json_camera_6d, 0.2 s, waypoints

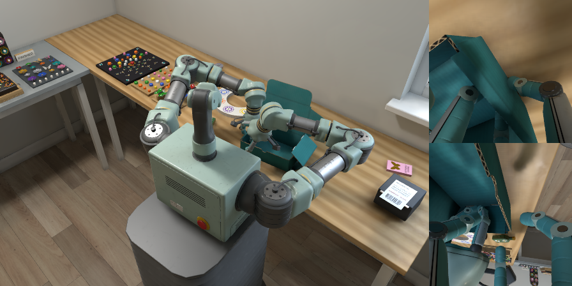R 145 -14 1429, -22 33 92, -96 10 -26, 64, tips 0 -40 146, 34 20 146, -35 20 146. L 160 -17 1534, 2 74 67, -82 -36 44, 4, tips 0 19 145, 5 -1 146, -6 -1 146. Base. Camera 1032, -3 -75 -66
{"right": {"position": [0.145, -0.014, 1.429], "rotation": [0.175, 0.940, -0.293, -0.960, 0.096, -0.265], "gripper": 0.064, "thumb": [0.000, -0.040, 0.146], "index": [0.034, 0.020, 0.146], "middle": [-0.035, 0.020, 0.146]}, "left": {"position": [0.160, -0.017, 1.534], "rotation": [-0.569, 0.559, -0.603, -0.822, -0.365, 0.437], "gripper": 0.004, "thumb": [0.000, 0.019, 0.145], "index": [0.005, -0.001, 0.146], "middle": [-0.006, -0.001, 0.146]}, "base": [0.000, 0.000, 0.000]}

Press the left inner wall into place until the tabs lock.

{"right": {"position": [0.145, -0.009, 1.440], "rotation": [0.174, 0.940, -0.293, -0.960, 0.096, -0.265], "gripper": 0.065, "thumb": [0.000, -0.041, 0.146], "index": [0.034, 0.020, 0.146], "middle": [-0.035, 0.020, 0.146]}, "left": {"position": [0.160, -0.015, 1.536], "rotation": [-0.568, 0.559, -0.604, -0.822, -0.358, 0.442], "gripper": 0.009, "thumb": [0.000, 0.010, 0.141], "index": [-0.012, 0.007, 0.134], "middle": [0.011, 0.007, 0.135]}, "base": [0.000, 0.000, 0.000]}
